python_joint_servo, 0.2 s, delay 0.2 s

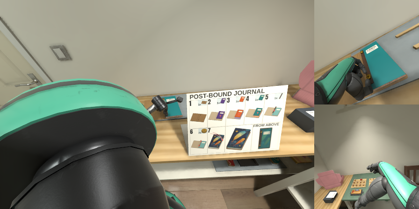R joints 84 118 -32 119 101 -59 72, 379 -427 568, 67 43 -60, 67 -71 24, 96, tips 15 -12 123, 21 106 124, 4 106 125, -13 107 122, -28 104 102. L joints -21 29 24 124 4 -79 65, 364 485 31, 17 0 -99, -42 -90 -7, 9, tips 18 -30 106, 18 -64 108, 7 -43 74, -10 -40 66, -21 -39 60. Torso joints 270. Base. Head 58 38. Camera 88 73 533, 36 67 -65, 84 -53 -8
right.servo_j([1.463, 2.057, -0.559, 2.069, 1.768, -1.035, 1.263])
right.gripper.move(0.096)
right.move_thumb(0.015, -0.012, 0.123)
right.move_index(0.021, 0.106, 0.124)
right.move_middle(0.004, 0.106, 0.125)
right.move_ring(-0.013, 0.107, 0.122)
right.move_little(-0.028, 0.104, 0.102)
left.servo_j([-0.364, 0.506, 0.418, 2.169, 0.065, -1.370, 1.142])
left.gripper.move(0.009)
left.move_thumb(0.018, -0.030, 0.106)
left.move_index(0.018, -0.064, 0.108)
left.move_middle(0.007, -0.043, 0.074)
left.move_ring(-0.010, -0.040, 0.066)
left.move_little(-0.021, -0.039, 0.060)
torso.move(0.270)
base.move(0.000, 0.000, 0.000)
head.move(1.011, 0.663)

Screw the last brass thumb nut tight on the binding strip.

right.servo_j([1.464, 2.058, -0.560, 2.069, 1.770, -1.034, 1.262])
left.servo_j([-0.191, 0.435, 0.296, 2.118, -0.176, -1.628, 1.364])
left.move_middle(0.007, -0.044, 0.074)
left.move_ring(-0.010, -0.040, 0.065)
head.move(1.009, 0.662)
